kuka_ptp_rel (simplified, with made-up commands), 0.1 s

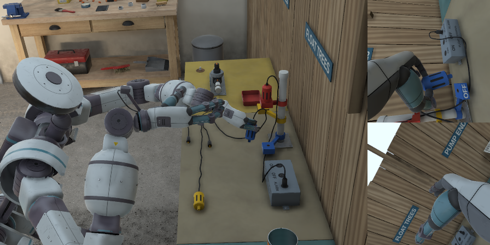R joints 103 62 -20 132 47 -74 139, 667 -255 581, 70 72 3, 72 -69 -6, 119, tips 21 -14 152, 30 130 154, 6 130 155. L joints 105 49 -64 106 36 -49 -13, 920 191 178, 77 30 -57, -46 88 -15, 19, tips 24 -30 133, 26 -85 135, 9 -55 79. Torso joints 298. Base. Camera 598 -1403 1211, 1 85 -53, 100 -6 -7

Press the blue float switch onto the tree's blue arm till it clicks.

R: PTP_REL {A1 -0.09, A2 0.04, A3 0.01, A4 0.07, A5 -0.04, A6 0.02, A7 0.05}
L: PTP_REL {A1 0.34, A2 0.18, A3 -1.18, A4 -1.88, A5 0.15, A6 3.53, A7 -3.87}
L: GRIP(3.5)
